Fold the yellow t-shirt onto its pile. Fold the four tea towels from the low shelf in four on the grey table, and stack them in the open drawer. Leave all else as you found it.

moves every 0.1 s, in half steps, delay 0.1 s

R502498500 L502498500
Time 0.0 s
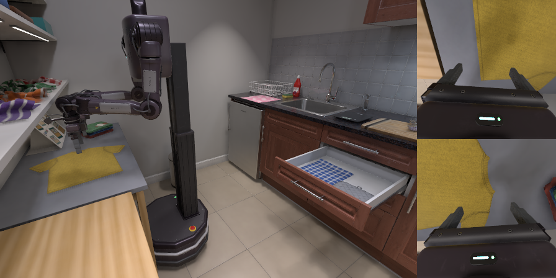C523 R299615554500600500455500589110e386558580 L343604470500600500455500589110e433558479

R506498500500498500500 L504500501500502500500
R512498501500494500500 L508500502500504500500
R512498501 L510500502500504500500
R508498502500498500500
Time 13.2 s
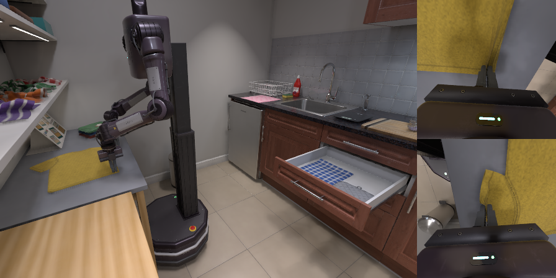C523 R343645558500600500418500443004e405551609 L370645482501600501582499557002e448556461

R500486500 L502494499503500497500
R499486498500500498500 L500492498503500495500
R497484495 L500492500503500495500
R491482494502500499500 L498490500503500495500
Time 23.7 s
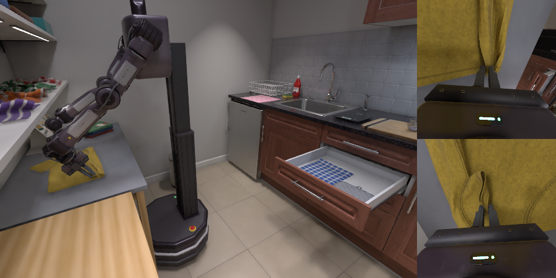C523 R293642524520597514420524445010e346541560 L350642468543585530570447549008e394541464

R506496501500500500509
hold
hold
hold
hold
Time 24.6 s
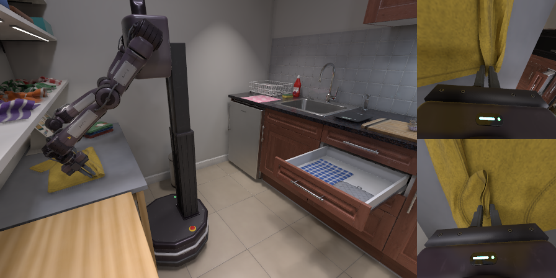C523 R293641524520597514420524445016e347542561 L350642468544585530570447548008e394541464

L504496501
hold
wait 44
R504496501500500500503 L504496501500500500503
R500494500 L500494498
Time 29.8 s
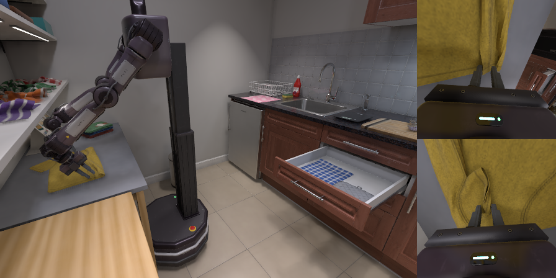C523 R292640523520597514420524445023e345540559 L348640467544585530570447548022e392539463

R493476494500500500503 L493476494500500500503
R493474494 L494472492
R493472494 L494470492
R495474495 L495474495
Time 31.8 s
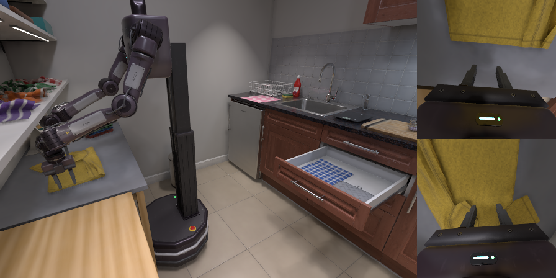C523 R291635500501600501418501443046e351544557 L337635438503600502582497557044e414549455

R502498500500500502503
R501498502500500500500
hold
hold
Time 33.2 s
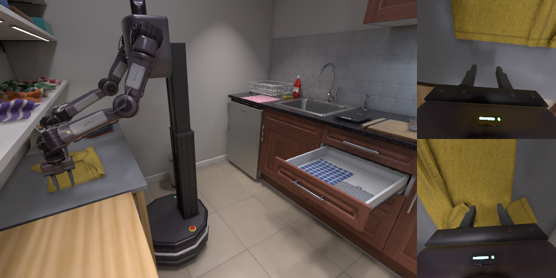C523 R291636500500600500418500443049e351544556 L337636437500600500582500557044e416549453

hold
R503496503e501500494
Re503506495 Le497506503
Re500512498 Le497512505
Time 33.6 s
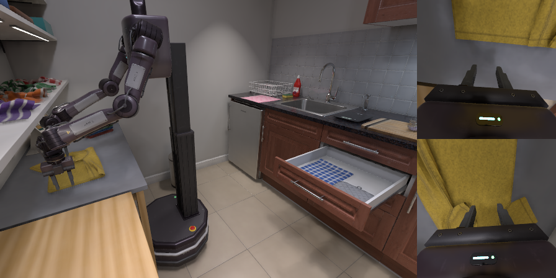C523 R291636500500600500418500443049e352544556 L337636437500600500582500557044e416550453

Re500518500 Le497518503
R501496502e503526503 Le497524503
Re503532503 L501496502e497528505
Re503536503 Le496534507
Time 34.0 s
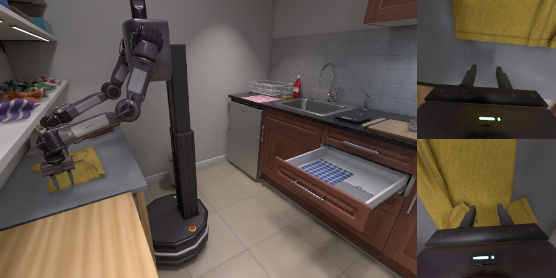C523 R291636500500600500418500443049e354550558 L337636437500600500582500557044e416554455

Re503538503 Le496538509
Re506542501 Le493540511
Re504542499 Le490542514
Re505542497 Le487542517
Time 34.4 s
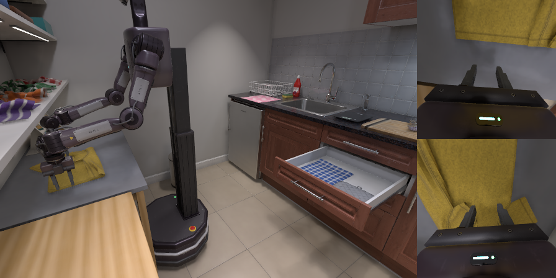C523 R291635500500600500418500443049e356559559 L337636437500600500582500557044e417563457

Re503540497 Le485540519
Re501538496 Le482540522
Re501538494 Le481540526
Re502538492 Le479538526
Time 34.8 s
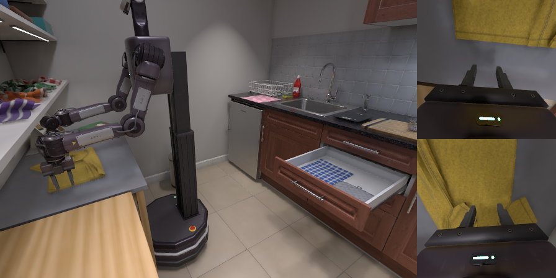C523 R291635500500600500418500443049e358569559 L337636437500600500582500557044e415573462

Re500532492 Le480532524
Re498526493 L502498500e482526520
R501500502e498522493 Le484520515
Re497518495 Le487516511
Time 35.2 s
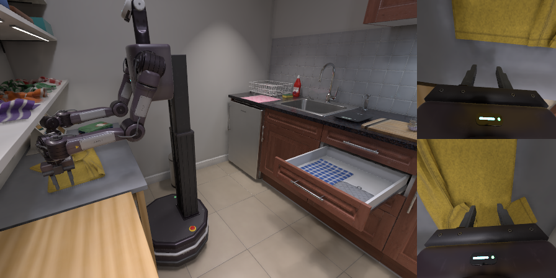C523 R291635500500600500418500443049e360577558 L337636437500600500582500557044e411581469

R502500500 L501500502
Re495504497 Le494506499
hold
hold
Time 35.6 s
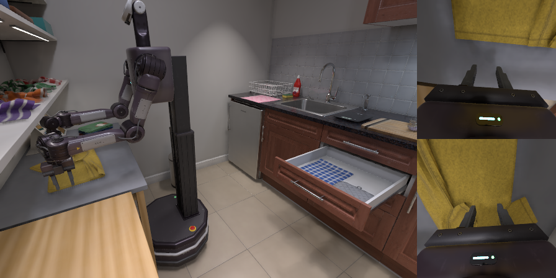C523 R291636500500600500418500443049e360581558 L337636437500600500582500557044e409583472

hold
L502498500
hold
B502498500
B509489500
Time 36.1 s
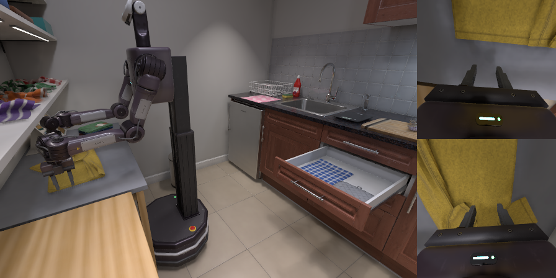C523 R291636500500600500418500443049e360581558 L337636437500600500582500557044e409584472

B519477500
B527468500
B530466500
B526470500
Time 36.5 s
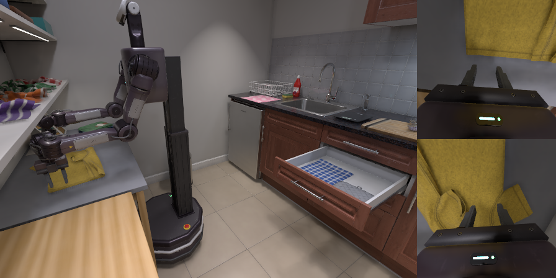C523 R278636505500600500418500443049e349581562 L324636443500600500582500557044e398583476

B517480500
hold
hold
hold
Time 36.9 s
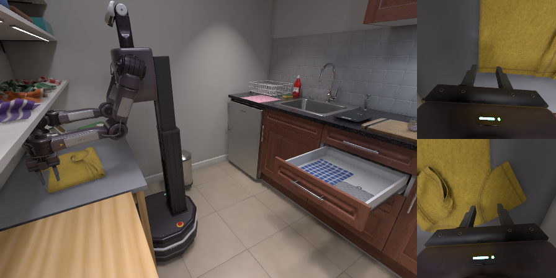C523 R269636510501600500418500443049e338581567 L314636447500600500582500557044e387584482

hold
hold
hold
hold
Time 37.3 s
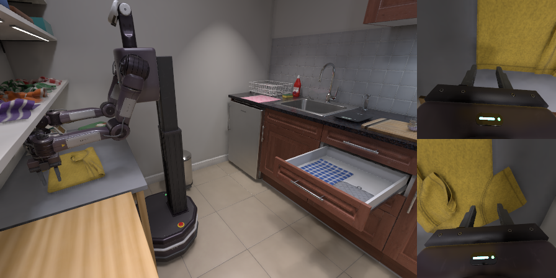C523 R270636508500600500418500443049e339581567 L316636446500600500582500557044e388584481

hold
hold
hold
hold
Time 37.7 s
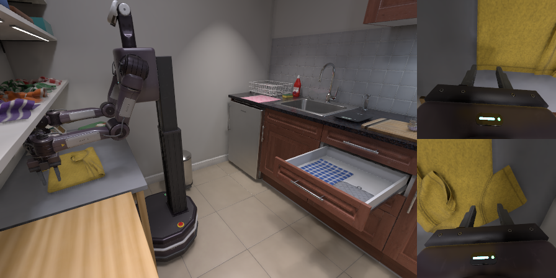C523 R270636509500600500418500443049e339581567 L316636446500600500582500557044e388584481

R500498502e495504497 L500496500e491504502
Re497514495 Le487512509
Re498518493 L501498502e486516513
L501498502e489514510
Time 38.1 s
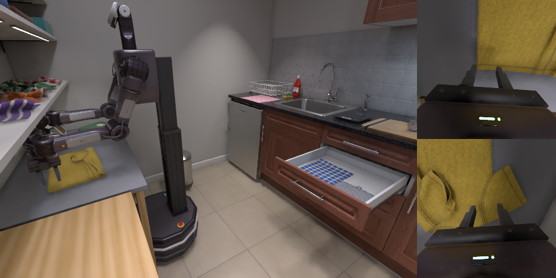C523 R270636509500600500418500443049e339583567 L315636446500600500582500557044e387585483

R502498500 Le494506500
hold
hold
hold
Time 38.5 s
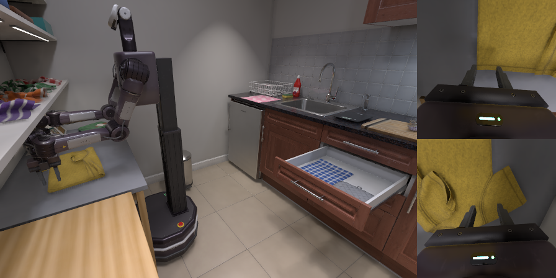C523 R270635509500600500418500443049e339585566 L315636446500600500582500557044e385587485

R494500499
R487500495
R478498488 L500500500
R469498482500500500497 L499500498e505502487
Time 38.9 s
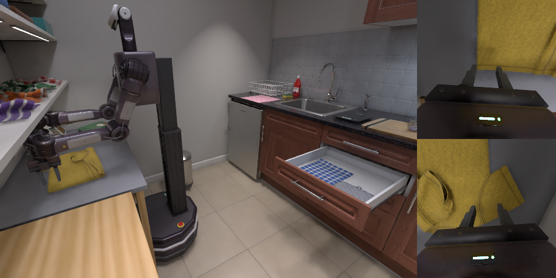C523 R268636508500600500418500443049e337584565 L315636446500600500582500557044e385587485

R463502476500500500497 L499500498
R459504475 L500502498
R461504476 L499504498
R464504479 L499506498
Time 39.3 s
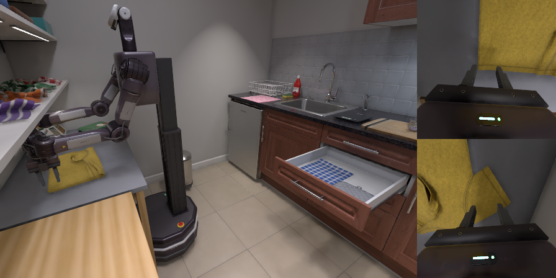C523 R259637502501600500418501443045e329577561 L315637445500600500582500557044e387587484

R469506482 L500506498
R473506485 L500508500500500500497
R480508489 L500508500500500500497
R487508493 L502508499
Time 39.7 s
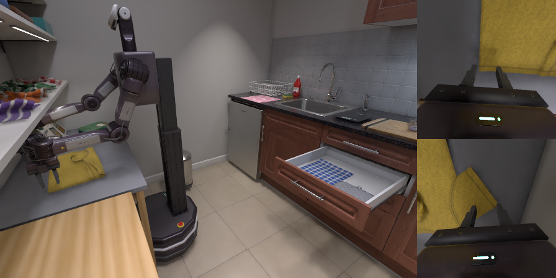C523 R252639497501600500418501443046e320566556 L314639444500600500582500557044e387587481

R496508499 L502508500500500500497
R500506502 L501508502
R503508503 L501508502
R505508503 L501510502
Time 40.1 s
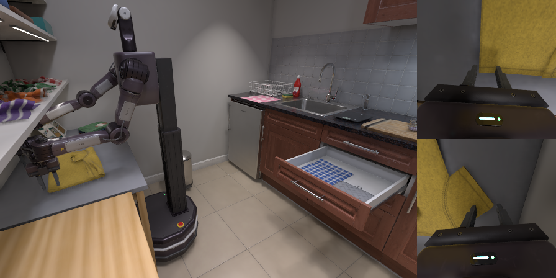C523 R250641496500600500418500443046e316560553 L314641444500600500582500557041e388588479

R505508503 L501510502
R505508503 L502510500
R505506503 L502510500
R505506505e500486492 L503508503
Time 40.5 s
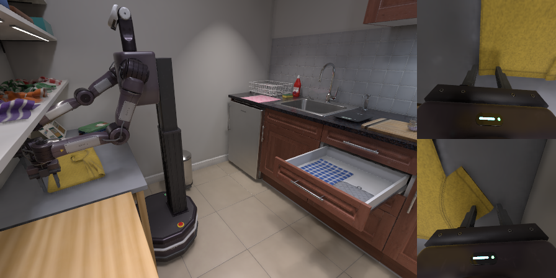C523 R250644496500600500418500443046e315556551 L314644444500600500582499557041e389588477

R507504506e501492494 L503506503
R509502506e500490494 L501504502
R507500506e502488492 L501502502
Re501492494 L502502500
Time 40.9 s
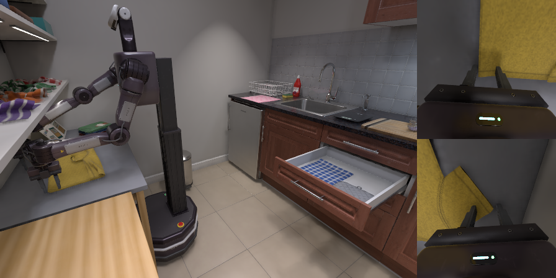C523 R250645496500600500418500443046e315554549 L314645444500600500582500557041e390588475

R509500506
Re502502500
hold
hold
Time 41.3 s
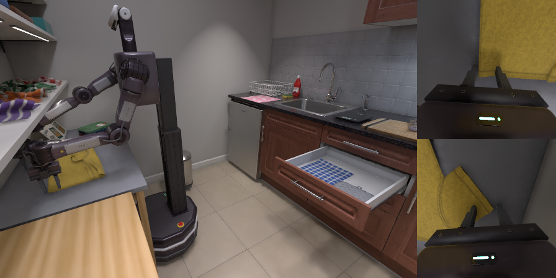C523 R250645496500600500418500443045e315553548 L314645444501600500582499557041e390588475

R509502506500500502493 L503502503500500502495
R509502506500500502488 L505502503500500502490
R512502509
R512502509500502500482 L505502505500500500489
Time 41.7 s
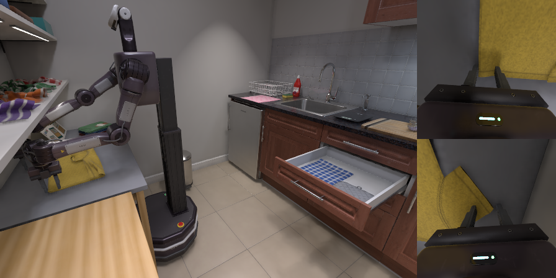C523 R250645496499600500418499443045e317557549 L315645444500600500582500557032e390588475

R510502509 L505502503
R507502506498500500486 L505502503500500500494
R507502506 L505502503
R507502506500500500494 L505502503500500500495
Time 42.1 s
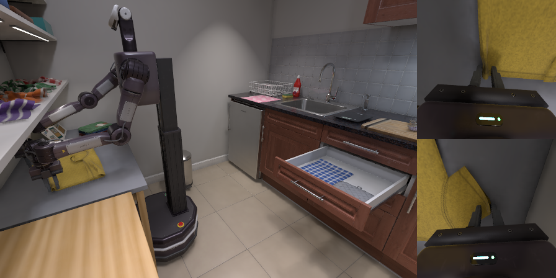C523 R251645497500600500418500443022e319562551 L315645445500600500582500557020e391589476

R508502508 L507502506
R507502506500500502494 L505502505498500500495
R508502508 L507502506
R508502508500500500497 L505502505500502500497
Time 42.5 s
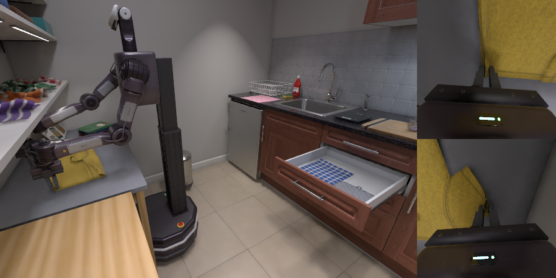C523 R252645498500600500418500443011e320564552 L316645445500600500582500557011e391589477

L507502506
R507502506500500500495 L507502504500500500495
R508502508 L507502506
R508502508 L507502506
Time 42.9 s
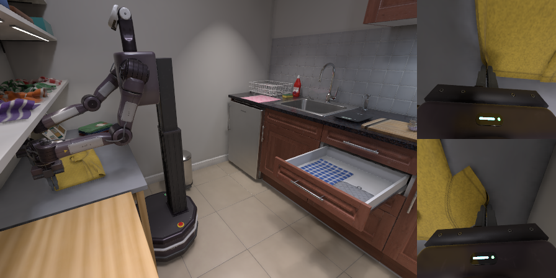C523 R253645498500600500418500443003e321566553 L316645446500600500582500557003e392589478

hold
hold
R507502506
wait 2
R507498506500500500500 L505502503500500500500
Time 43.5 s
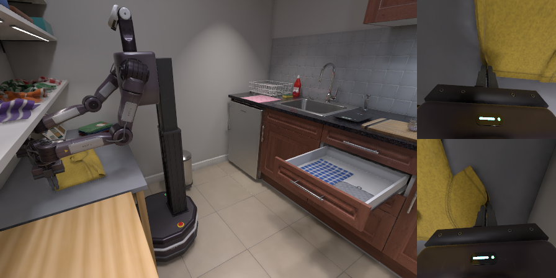C523 R253645498499600500418499443003e322568554 L317645446500600500582500557003e392589478

R507496506500500502500 L505500503500500502500
R507492506497500503500 L505498505499500504500
R505486505497500503500 L505496505497500505500
R506482508497500505500 L505494503497500505500
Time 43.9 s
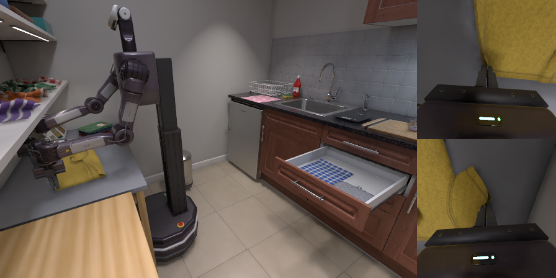C523 R254644499498600498418497443003e324570555 L317645446498600499582503557003e394590478

R508480508496500507500 L504492501496500507500
R510480509496500507500 L504490501494500509500
R513476507494500509500 L505488503494500509500
R520474511493500511500 L507488504493500511500
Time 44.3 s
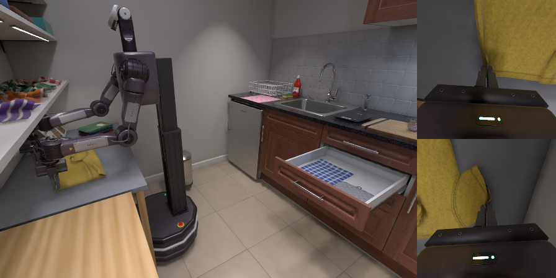C523 R255640500493600495418491443003e329576559 L318644447492600495582509557003e398591478

R525474517493500511500 L509486506491500510500
R528474521494500509500 L511486507491500510500
R530476522494500509500 L511488507493500513500
R533478523493500511500 L513490507493500513500
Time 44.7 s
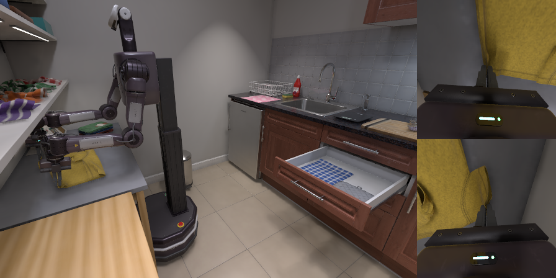C523 R260634504485598490419482444003e337584566 L319641448484598488581519556003e406593476

R537478524493500511500 L512488509493500511500
R539482526493500511500 L512488509493500511500
R540484529493500511500 L514490510493500513500
R542486529492500508500 L514492510493500513500
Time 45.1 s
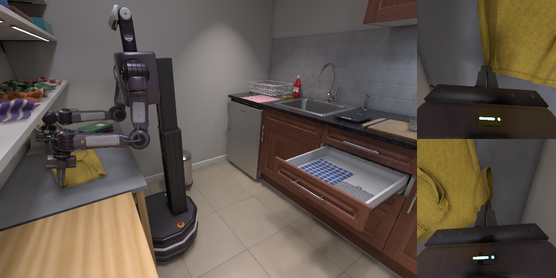C523 R268630509477596485421472445003e347591576 L322639449476596483578529555003e416593470

R544488530492500508500 L516492510493500513500
R544492530493500511500 L516494510491500510500
R544496530493500511500 L515496512493500511500
R544500532493500511500 L514496512493502513500
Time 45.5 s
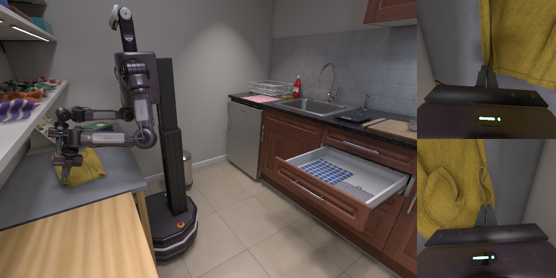C523 R278628516470593479424463447003e358594586 L325638452468592477575539552003e427588460

R544500532493500511500 L514496512493502513500
R542502529493500511500 L514496512493500513500
R540504529493500511500e541490552 L514498512493500513500
R539508526493500511500e541488552 L512500511493500511500
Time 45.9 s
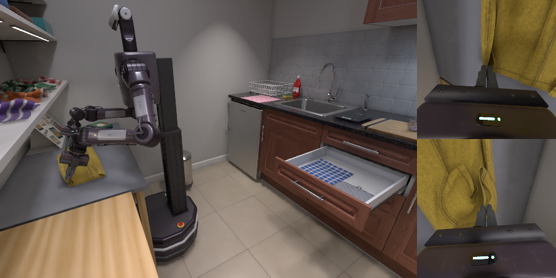C523 R287628522462589474427455449003e368594600 L328637454459587472572549550003e435579446

R537512524493500511500e531484555 L512502509493500511500
R533514523494500509500e525482556 L512504509491500512500
R530514522494500509500 L511504507491500512500
R528518519493500511500 L509506506493500511500
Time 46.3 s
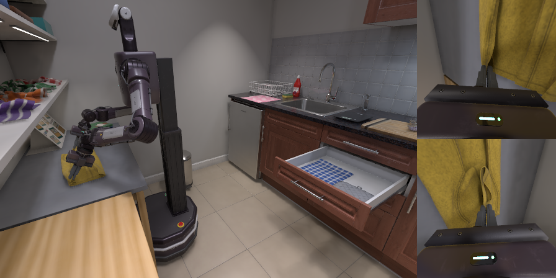C523 R295631527456585470430447452003e376591613 L331638456452582467567558546003e434569435

R524520519491500510500 L511506507493500511500
R519520513493500511500 L509506504493500513500
R514518510493500511500 L506506501493500511500
R510518509494500509500 L504506501494498509500
